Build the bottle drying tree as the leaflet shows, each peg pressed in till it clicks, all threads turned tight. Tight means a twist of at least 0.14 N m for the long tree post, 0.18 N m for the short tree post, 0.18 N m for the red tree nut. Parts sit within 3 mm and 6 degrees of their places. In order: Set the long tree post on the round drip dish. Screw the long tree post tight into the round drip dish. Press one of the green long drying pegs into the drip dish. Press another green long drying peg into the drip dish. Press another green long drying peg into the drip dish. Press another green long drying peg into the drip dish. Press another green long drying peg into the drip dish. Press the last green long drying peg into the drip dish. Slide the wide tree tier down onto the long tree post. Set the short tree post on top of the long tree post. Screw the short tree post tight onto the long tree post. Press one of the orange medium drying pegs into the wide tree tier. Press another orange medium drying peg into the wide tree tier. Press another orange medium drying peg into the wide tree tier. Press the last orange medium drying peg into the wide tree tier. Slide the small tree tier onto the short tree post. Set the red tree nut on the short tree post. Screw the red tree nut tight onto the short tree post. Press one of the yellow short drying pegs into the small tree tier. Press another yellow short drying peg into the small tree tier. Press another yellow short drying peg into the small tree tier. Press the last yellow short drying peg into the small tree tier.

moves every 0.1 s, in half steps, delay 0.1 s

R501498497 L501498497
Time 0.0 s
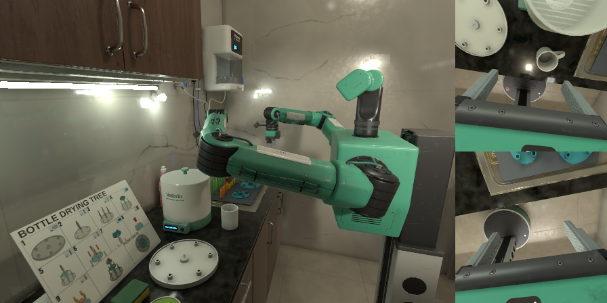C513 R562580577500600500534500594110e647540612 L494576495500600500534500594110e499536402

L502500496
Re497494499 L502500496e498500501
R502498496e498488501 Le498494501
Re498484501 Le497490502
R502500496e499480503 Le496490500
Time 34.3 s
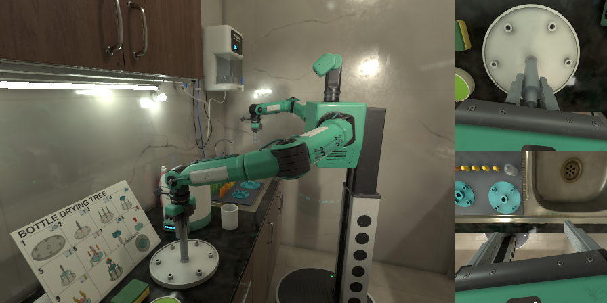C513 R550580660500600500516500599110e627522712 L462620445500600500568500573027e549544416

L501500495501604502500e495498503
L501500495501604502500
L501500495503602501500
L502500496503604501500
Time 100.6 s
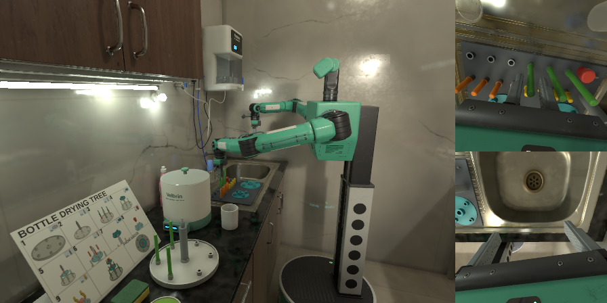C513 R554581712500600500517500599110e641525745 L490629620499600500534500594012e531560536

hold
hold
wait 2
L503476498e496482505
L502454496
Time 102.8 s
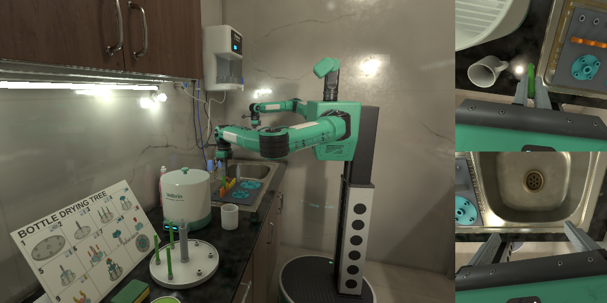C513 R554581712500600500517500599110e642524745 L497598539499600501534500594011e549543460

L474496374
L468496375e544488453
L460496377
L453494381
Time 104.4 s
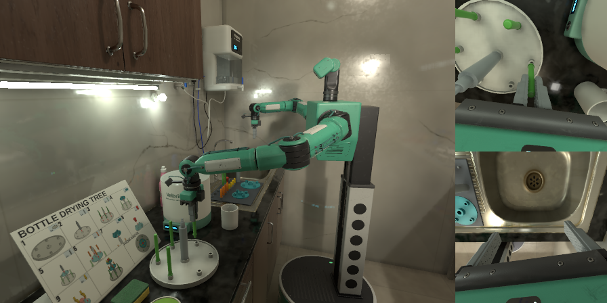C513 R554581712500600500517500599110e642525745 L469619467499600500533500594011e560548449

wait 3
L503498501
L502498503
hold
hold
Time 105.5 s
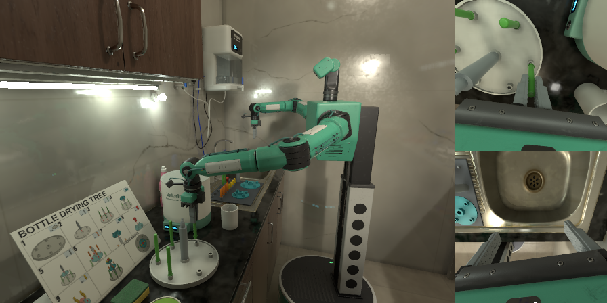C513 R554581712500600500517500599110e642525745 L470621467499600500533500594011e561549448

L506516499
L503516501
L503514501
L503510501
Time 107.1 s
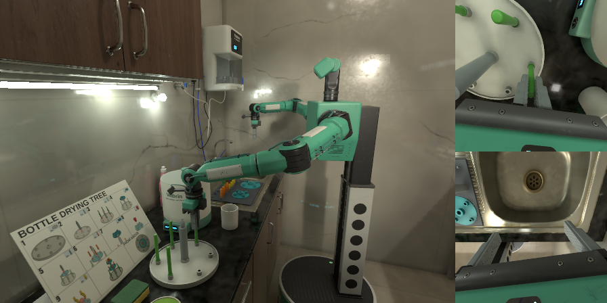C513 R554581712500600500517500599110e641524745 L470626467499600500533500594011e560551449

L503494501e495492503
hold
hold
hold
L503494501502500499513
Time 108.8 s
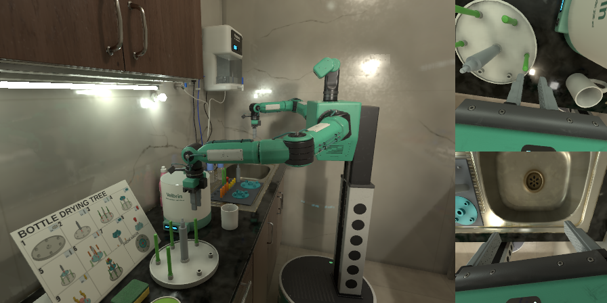C513 R554581711500600500517500599110e642524745 L473603474499600501533500594027e563542445

L555484612
L557504615500500500500
L555512616
L556512618
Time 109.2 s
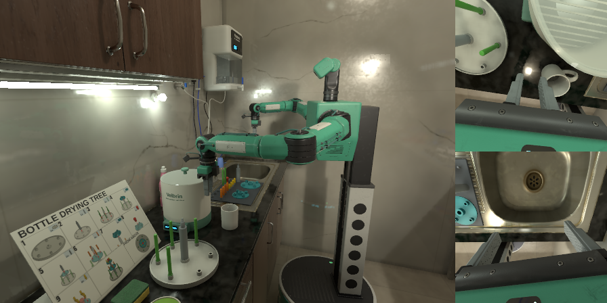C513 R554581712500600500517500599110e641524745 L485602498499600500533500594027e563542445

L554512619e470506527
L550512619e464502533
L544510621
L540512623
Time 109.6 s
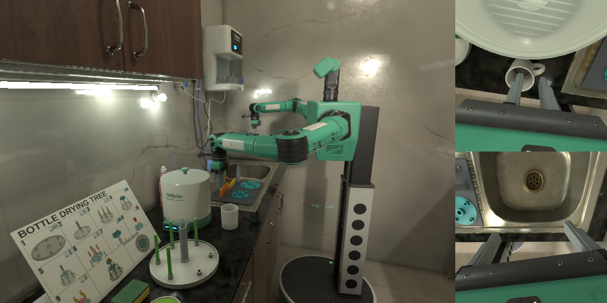C513 R554581712500600500517500599110e641524745 L495604524499600500533500594027e556544452

L533512622
L527512624
L519510626e441512584
L514510626500502500500e441508593
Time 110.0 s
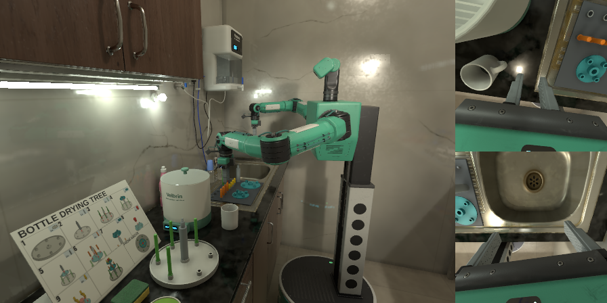C513 R554581712500600500517500599110e641524745 L501607552499600500533500594027e544547468

L506508624e445512603
L500510626e450514608
L493510625e458516613
L490510624e464512619
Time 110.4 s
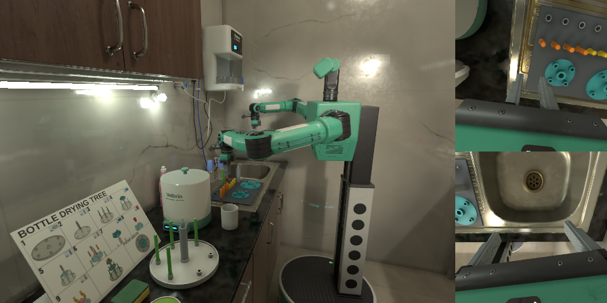C513 R554581712500600500517500599110e642524745 L501610579500600500534500594027e533550491

L486510625e471510624
L483510624e479508626
L482510622e489510627
L481508621e499510628
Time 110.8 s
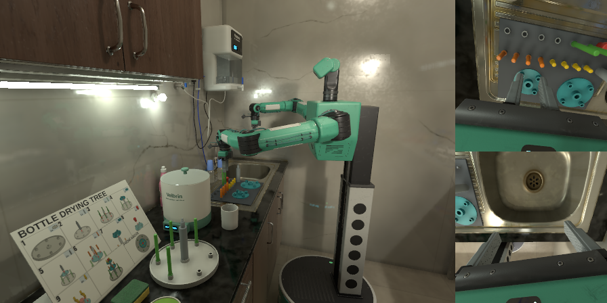C513 R554581712500600500517500599110e642524745 L497612607500600500534500594027e528552518

L482508611e506504624
L485506597
L490504569
L493502544
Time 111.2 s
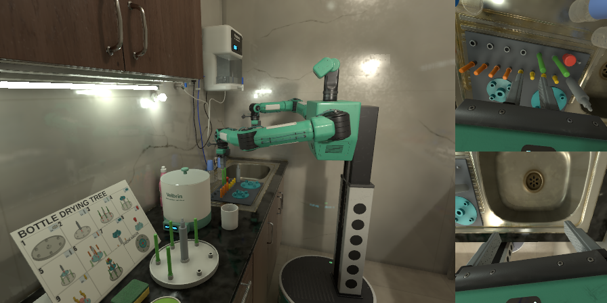C513 R554581712500600500517500599110e641524745 L495614629500600500534500594027e531552542

L495500519
hold
hold
hold
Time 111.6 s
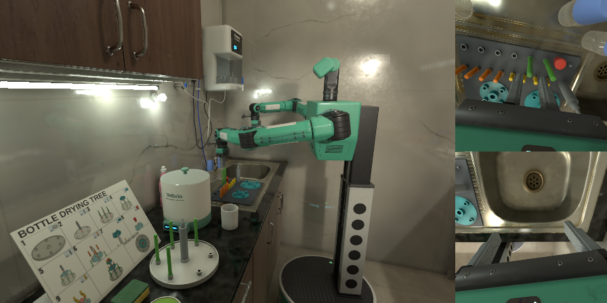C513 R554581712500600500517500599110e641524745 L494614631500600500534500594027e531552545

hold
hold
L501498495
hold
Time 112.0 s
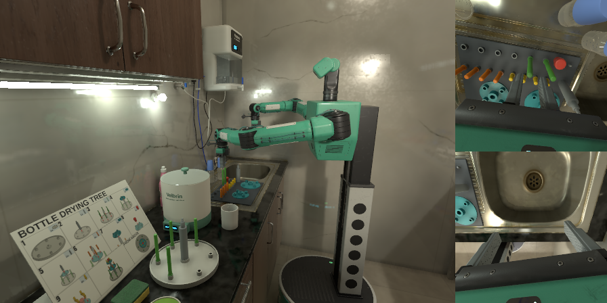C513 R554581712500600500517500599110e642524745 L494614631499600500534500594027e531552545

hold
hold
hold
L502514496
L502532496
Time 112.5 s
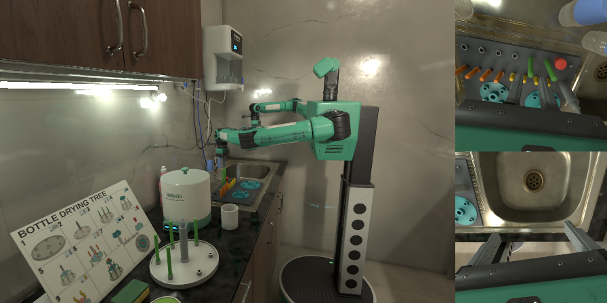C513 R554581712500600500517500599110e641524745 L494615631499600500534500594027e531553545

L502546496
L502550499
L502544499
L502534496
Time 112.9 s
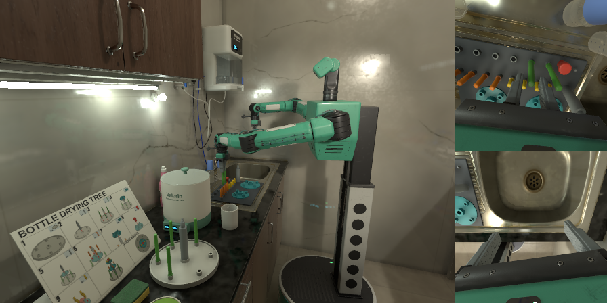C513 R554581712500600500517500599110e641524745 L494625631500600500534500594027e533559546

L502516496501500502500e501502509
Le500498507
L501496497
L502498496500500500473
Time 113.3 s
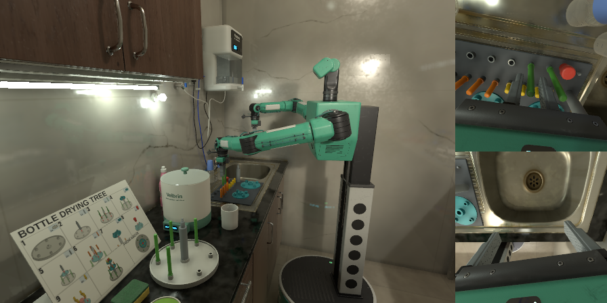C513 R554581712500600500517500599110e641524745 L494628631499600500534500594027e533559546

L501498497
hold
hold
hold
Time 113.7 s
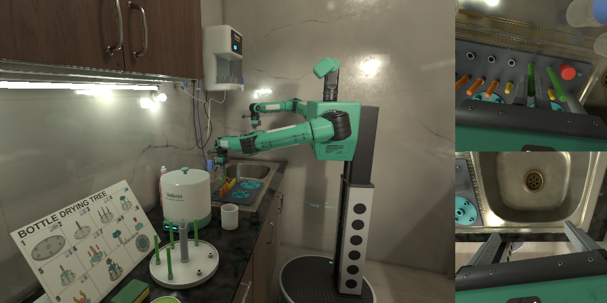C513 R554581712500600500517500599110e641524745 L493628631499600500534500594011e533559546

hold
L503478498
L502454496
L503432493
L504418486
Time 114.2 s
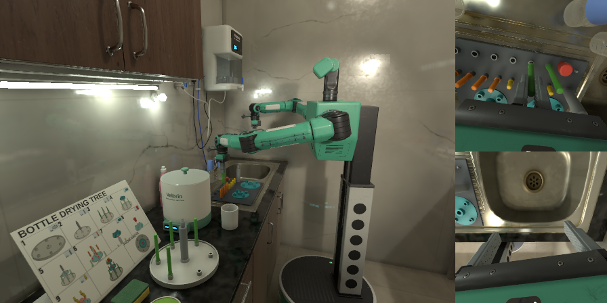C513 R554581712500600500517500599110e641524745 L494620631499600500534500594011e532556544

L507408461e483450456
L512406430
L517428399
L521458378
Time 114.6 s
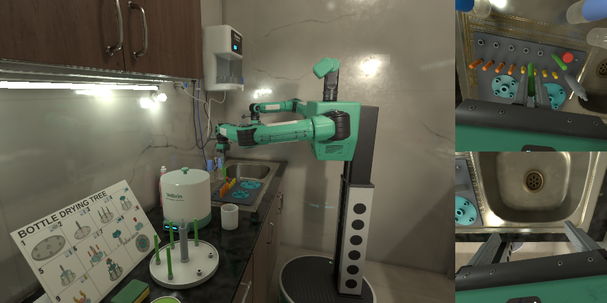C513 R554581712500600500517500599110e641524745 L496602618498600501534500594011e528546528

L524482367
L524494365e512500372
L524498365e521494374
L525498366
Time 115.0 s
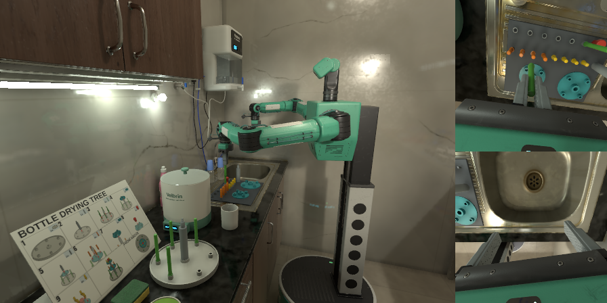C513 R554581712500600500517500599110e642525745 L500600589498600501534500594011e530546500

L524498365
L522498364
L516498363e553494389
L512498363e561490392
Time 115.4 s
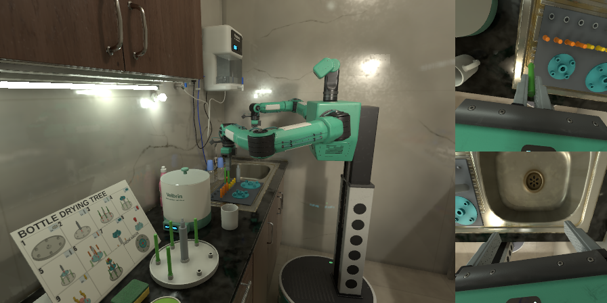C513 R554581712500600500517500599110e642525745 L504599561499600501534500594011e540545473

L507496366e565490401
L504498365e568494411
L498496367e573492415
L493496367e569490429
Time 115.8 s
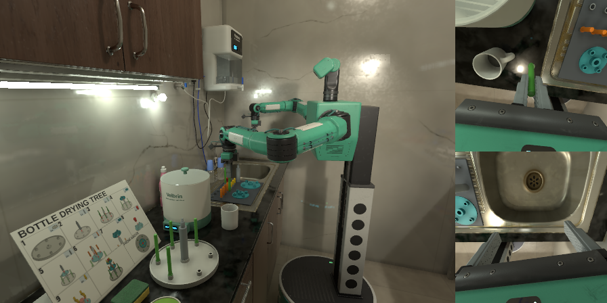C513 R554581712500600500517500599110e642524745 L504599532499600501534500594011e556543452

L489496367e569488436
L484496368
L478496369
L473496372
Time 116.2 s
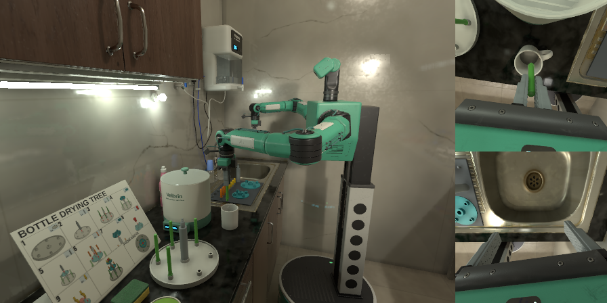C513 R554581712500600500517500599110e641524745 L500598503499600501534500594011e570541440

L468496372500498500500
L467496373
L462496374
L461496375e509494495
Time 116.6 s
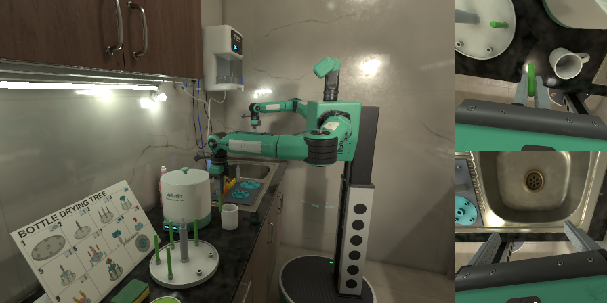C513 R554581712500600500517500599110e641524745 L492598475499600501533499594011e578541435

L461496375e500494500
L459496376e490496506
L459496376e479498512
L458500378
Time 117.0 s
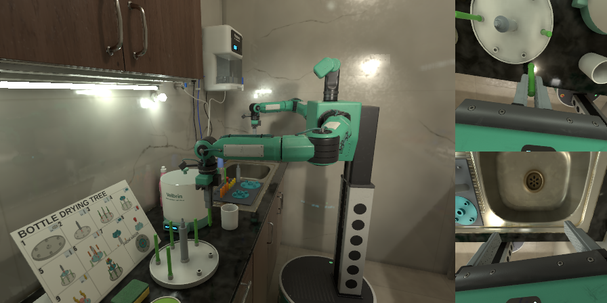C513 R554581711500600500517500599110e641524745 L483597448500600501533499594011e576539436

L463524387
L469552404
L479570441
L490574476
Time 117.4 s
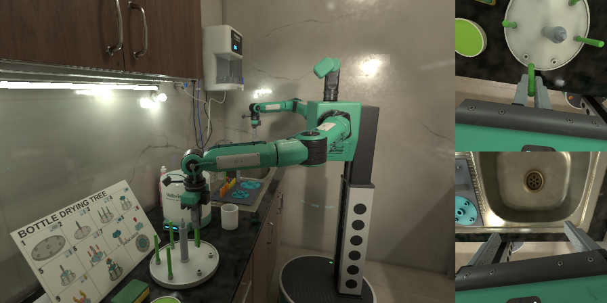C513 R554581711500600500517500599110e641525745 L476607427500600501533499594011e569543441

L498566497
L501554502
L504530502
hold
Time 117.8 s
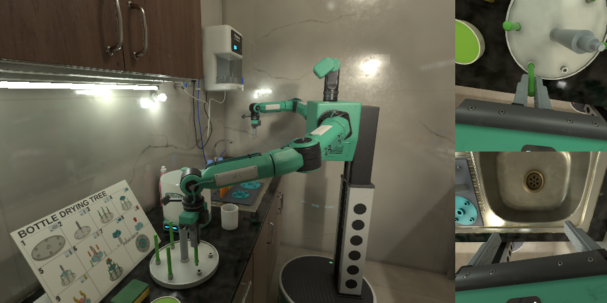C513 R554581711500600500517500599110e642525745 L476619426499600500533500594011e567548443

hold
L501498502
hold
hold
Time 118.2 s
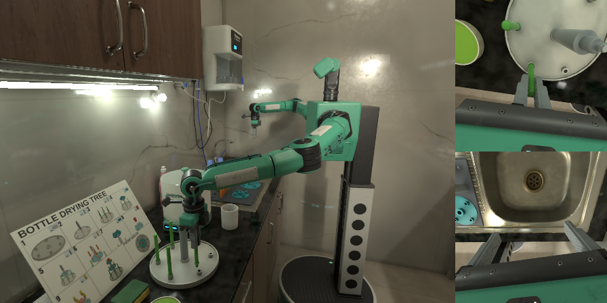C513 R554581711500600500517500599110e642525745 L475619427499600500533500594011e567548443

hold
hold
L504496502
L503496505
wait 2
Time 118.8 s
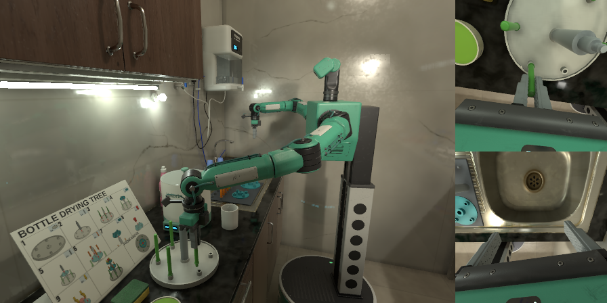C513 R554581711500600500517500599110e641525745 L475619427499600500533500594011e567548443

hold
L510508497
L515518494
L513520495
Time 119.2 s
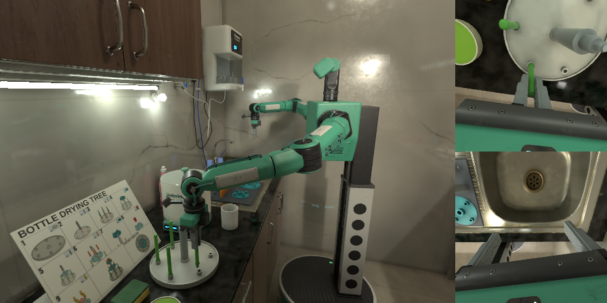C513 R554581712500600500517500599110e641525745 L477621426499600500533500594011e568549442

L506516499e493500504
L503514501
L503512501
L503512501
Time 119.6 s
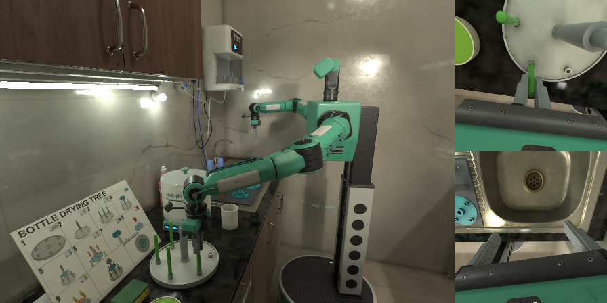C513 R554581712500600500517500599110e641525745 L477624426499600500533500594011e568549442

hold
hold
L502514499
L503524501
L503530501
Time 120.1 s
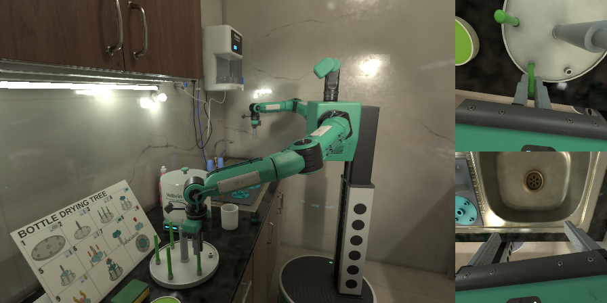C513 R554581712500600500517500599110e641525745 L477625426499600501533500594011e568550443

L502534499
L502528499
hold
L502522499
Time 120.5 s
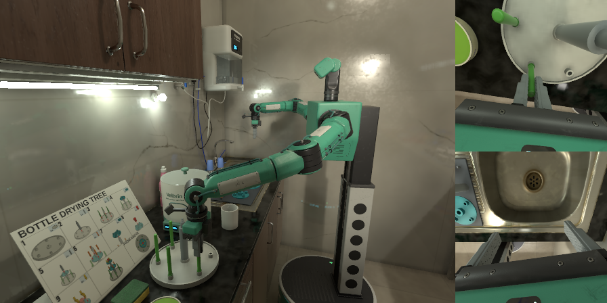C513 R555581712500600500517500599110e641524745 L477626426499600500533500594011e567550443

L502512499
L502504499
L502498499
L503496501
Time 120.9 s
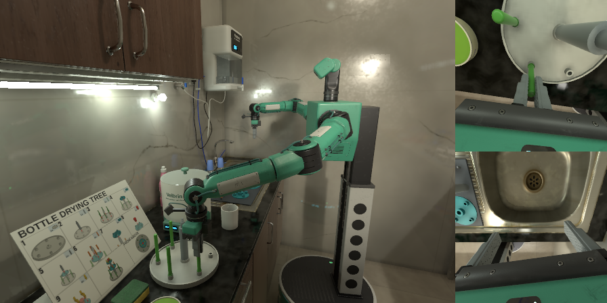C513 R554581712500600500517500599110e641525745 L477626426499600500533500594011e567550443

hold
L503496501
hold
L503496501500500500513
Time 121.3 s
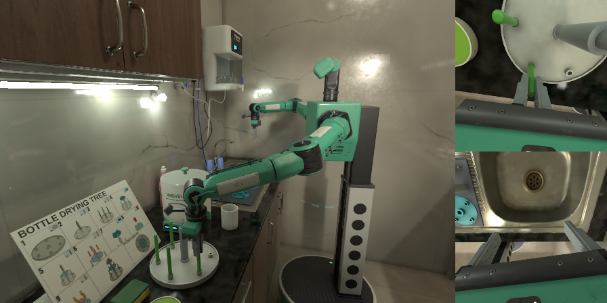C513 R554580711500600500517500599110e642525745 L477626426499600500533500594011e568550443

hold
hold
hold
L503496501
L503482501
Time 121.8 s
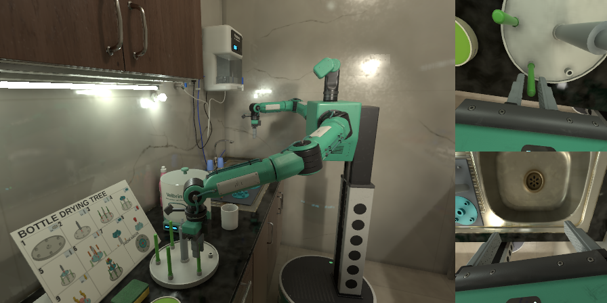C513 R554580711500600500517500599110e642525745 L477626426500600500533500594024e568550443

L503466501
L502450499
L504444507
L513446534
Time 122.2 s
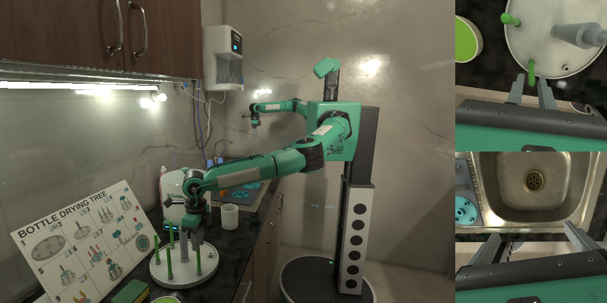C513 R554580711500600500517500599110e641525745 L477617427499600500533500594024e569547441

L524454567500500500503
L534472596e533482478
L541490615e531488482
L543500623e519498489
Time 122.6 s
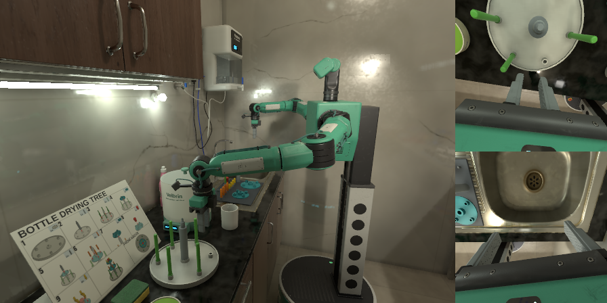C513 R554580711500600500517500599110e641524745 L484610445499600500533500594027e577543436

L544504625e509502495
L541504624
L541502624
L544502625
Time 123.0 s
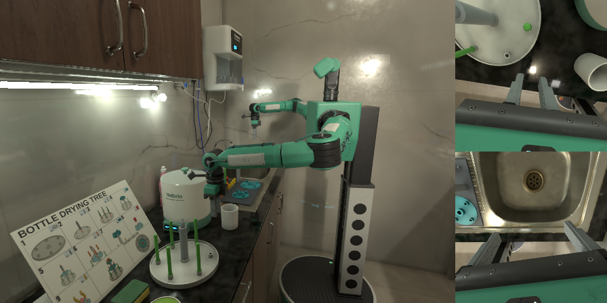C513 R554581712500600500517500599110e641524745 L492611472499600500533500594027e579543435

L543502623e476504514
L539502625e467502519
L537502625
L532502625
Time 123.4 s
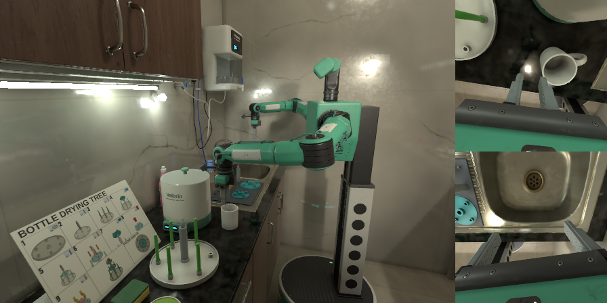C513 R554581712500600500517500599110e641524745 L501612499499600500533500594027e573544439

L528502625
L524500627
L522500627e430512562
L515500628e428512571
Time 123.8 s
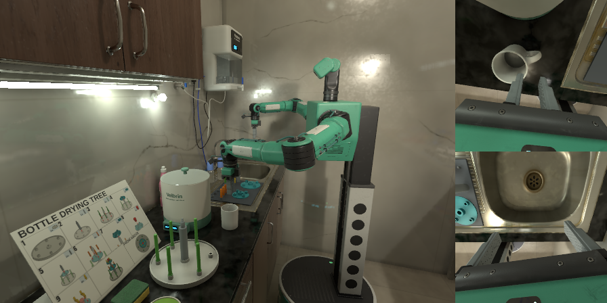C513 R554581712500600500517500599110e641524745 L506612527499600500533500594027e559548449

L510502627e427514581
L507502626
L503500626
L498500627
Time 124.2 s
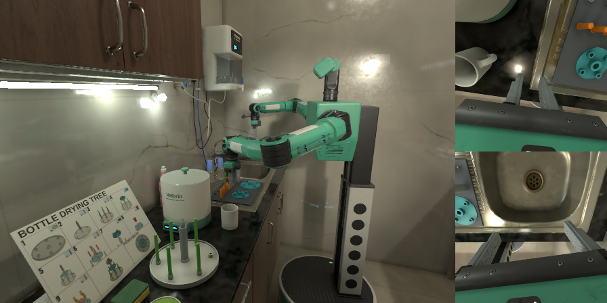C513 R554581712500600500517500599110e641525745 L508613555500600500533500594027e544551468

L496502626501502502500
L491502626e449508614
L488500625e455502620
L486500625e464506624
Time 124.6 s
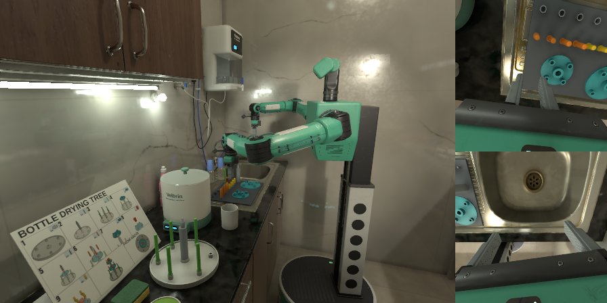C513 R554581712500600500517500599110e642524745 L506613583499600500534500594027e533553493

L486500625e472506626
L483500624e480504628
L483500624e490502632
L483500624e499502635
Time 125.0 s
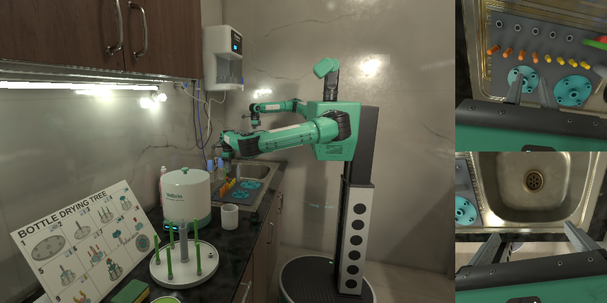C513 R554581712500600500517500599110e642524745 L502614611500600500534500594027e529554520

L484500621e508498635
L485500611
L485498597
L490500569
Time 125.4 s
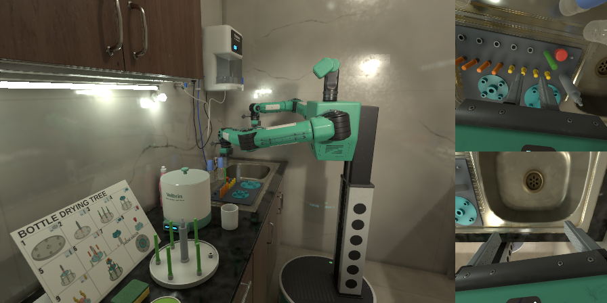C513 R554581712500600500517500599110e641525745 L499614636500600500534500594027e532554547

L493500544
L495498519
hold
hold
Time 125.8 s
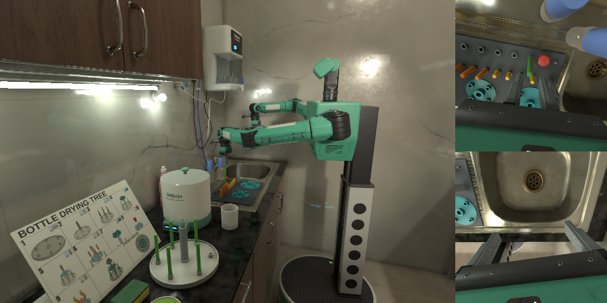C513 R554581712500600500517500599110e641524745 L498614642499600500534500594027e534553555

hold
hold
hold
L502498496
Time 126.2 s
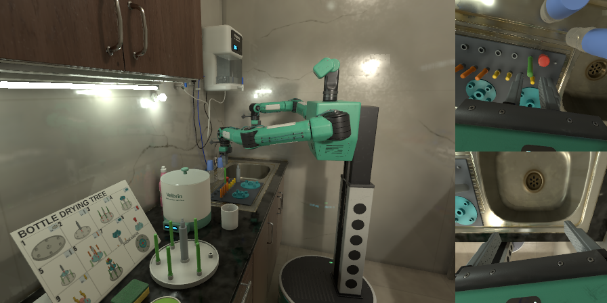C513 R554581712500600500517500599110e641524745 L498614642499600501534500594027e534553555

L501500495
hold
L502498496
hold
hold
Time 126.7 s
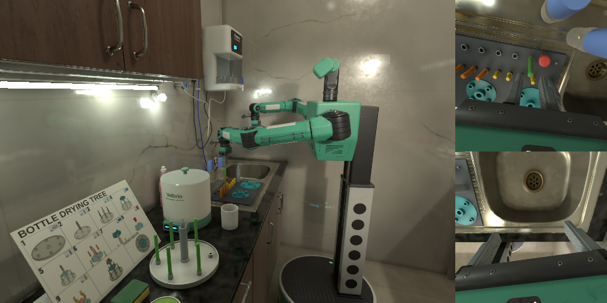C513 R554581712500600500517500599110e641524745 L498614642499600501534500594027e534554554

L502514496
L502532496
L501546497
L501550497
